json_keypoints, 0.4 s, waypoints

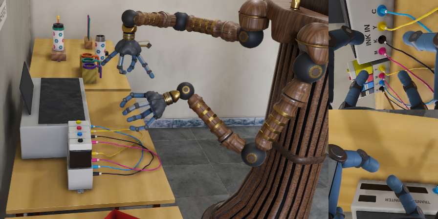R 664 -419 212, 0 0 -100, 71 71 0, 26, tips 0 -23 163, 146 0 158, 0 22 163, -145 0 158. L 734 -93 126, 90 -9 -42, -37 -68 -64, 95, tips 0 58 179, 57 0 179, 0 -56 179, -57 0 179. Base. Camera 1213 1594 959, -33 -85 -41, -94 32 9
{"right": {"points": [663.6, -419.3, 332.2, 647.9, -435.4, 212.2, 680.1, -403.2, 212.3], "thumb": [0.0, -22.8, 162.6], "index": [145.8, 0.1, 157.7], "middle": [-0.2, 22.4, 162.5], "ring": [-145.4, 0.0, 158.0]}, "left": {"points": [626.1, -82.8, 177.2, 713.3, -131.9, 89.7, 755.2, -54.5, 163.0], "thumb": [0.0, 57.8, 178.6], "index": [56.7, 0.2, 179.0], "middle": [0.0, -56.3, 178.6], "ring": [-56.7, -0.1, 178.7]}, "base": [0.0, 0.0, 0.000]}

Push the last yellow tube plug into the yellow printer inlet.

{"right": {"points": [663.5, -418.9, 331.9, 647.6, -435.1, 211.9, 680.0, -402.7, 212.0], "thumb": [0.0, -22.4, 162.5], "index": [146.0, 0.1, 157.3], "middle": [-0.2, 22.6, 162.5], "ring": [-145.0, 0.0, 158.4]}, "left": {"points": [570.8, -71.2, 207.5, 645.5, -117.5, 108.0, 696.4, -41.7, 176.0], "thumb": [0.0, 57.3, 178.6], "index": [56.3, 0.2, 178.6], "middle": [0.0, -56.4, 178.6], "ring": [-56.8, -0.1, 178.6]}, "base": [0.2, 0.0, 0.000]}
